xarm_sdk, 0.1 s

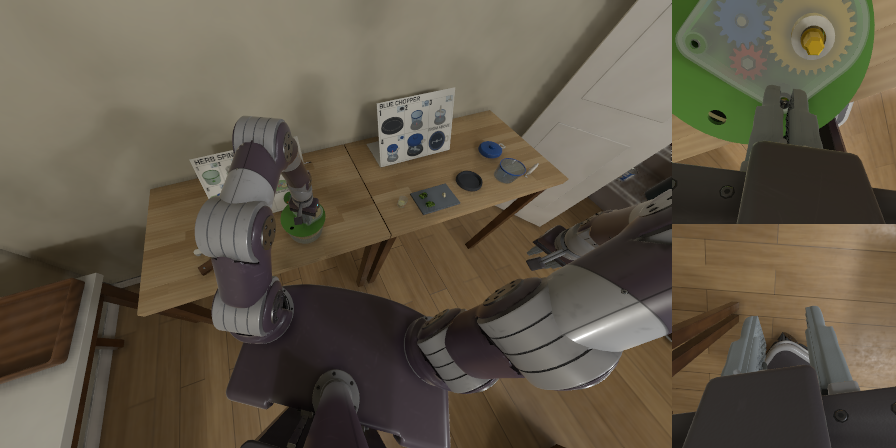R 337 -477 315, 23 -25 -94, -72 -70 1, 34. L 433 211 133, 0 0 -100, -8 -100 0, 8. Base. Camera 8 12 871, 50 10 -86, 20 -98 0
right.set_servo_cartesian([336.9, -477.2, 315.4, 179.6, -19.8, -45.5])
right.set_gripper_position(305)
left.set_servo_cartesian([432.5, 211.1, 133.4, 179.8, 0.2, -4.5])
left.set_gripper_position(71)
base.move(0.0, 0.0, 0.0)

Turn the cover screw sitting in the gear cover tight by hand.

right.set_servo_cartesian([337.0, -477.1, 315.5, 179.6, -19.8, -45.5])
left.set_servo_cartesian([433.2, 211.5, 133.5, 180.1, -0.2, -31.0])
left.set_gripper_position(0)
